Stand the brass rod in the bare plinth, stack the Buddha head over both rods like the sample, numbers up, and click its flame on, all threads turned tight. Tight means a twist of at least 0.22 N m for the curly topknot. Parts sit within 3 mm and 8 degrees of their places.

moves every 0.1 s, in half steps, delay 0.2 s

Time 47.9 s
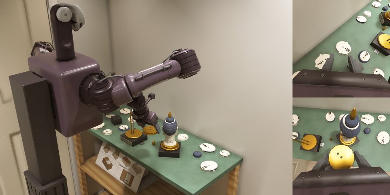C524 R497691593527587541584499446077e529589526 L455706701565575488482500402042e357614668

R457470534500438500500e500488476
R459472535500436500500e497488492
R459474535500436500500e497490500
R461476535502438501500e496494510
R466480536502438501500
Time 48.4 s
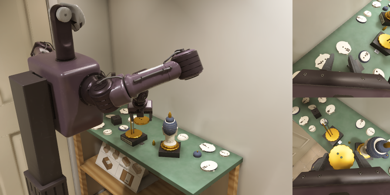C524 R485683604499587550600500503077e529587519 L455706701565575488482500402042e357614668

R471484539500438500500
R475488541500438500500
R480492544500438500500
R485498545500438500500e479494569
R488498548502438501500e471492579
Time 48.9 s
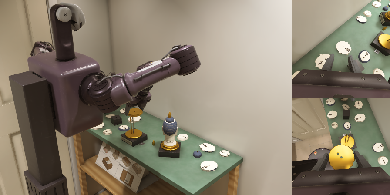C524 R476678615471587540581500559077e527585526 L455706701565575488482500402042e357614668

R491500547502438501500
R492500546500438500500
R493502544501440498500 L498498496
R493504542501446498500
R492508533500454500500
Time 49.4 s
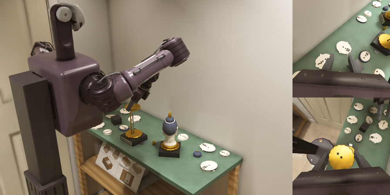C524 R473678629453587516534501594077e519583547 L455706702565575488482500402042e357614668

R497516519500470500500
R499524507503486500500
R501518498503494500500
R501504496500498500500
R500498497
